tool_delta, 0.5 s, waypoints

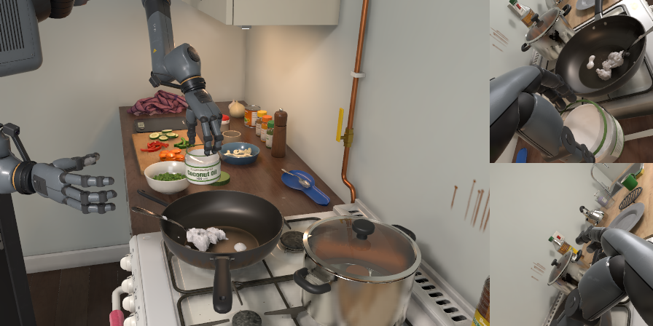R -255 375 802, 90 -1 43, 43 0 -90, 96, tips 17 -31 110, 31 124 112, 6 125 112, -20 125 109. L -97 429 1094, 0 100 0, -63 0 78, 69, tips 16 0 125, 27 -85 125, 6 -86 125, -14 -43 57. Camera 627, 1 40 92, 100 -3 0

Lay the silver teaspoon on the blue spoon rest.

R500500500t500500500i500500500m500500500r500500500 L440543566500500558485t503471500i499514499m500513497r500500500
